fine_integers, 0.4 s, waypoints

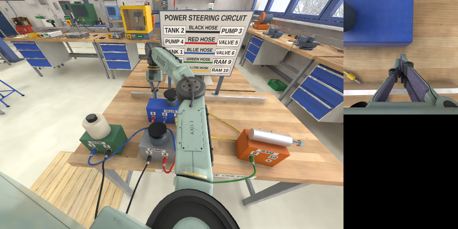R 739 343 94, -25 -8 -96, -28 96 -1, 0. Base. Head 22 44. Camera 232 31 499, 67 27 -69, 38 -93 0
73890,34299,9398,4108,-28496,625,0,0,0,0,3848,7676

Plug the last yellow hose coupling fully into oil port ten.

72626,34016,5774,4109,-28530,565,0,4,0,-2,3770,7677
